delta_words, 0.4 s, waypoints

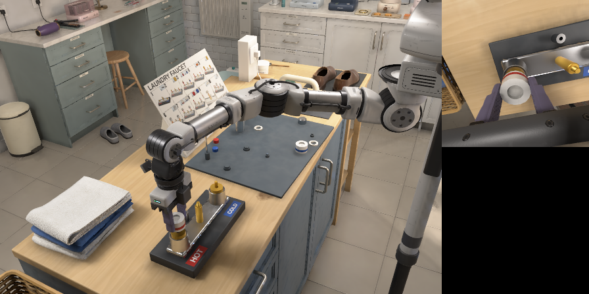R -149 702 764, 1 100 0, 47 -1 88, 42. Base. Camera 838, -3 54 84, 100 5 0

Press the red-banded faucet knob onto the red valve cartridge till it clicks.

R down 7 close 10 B500500500
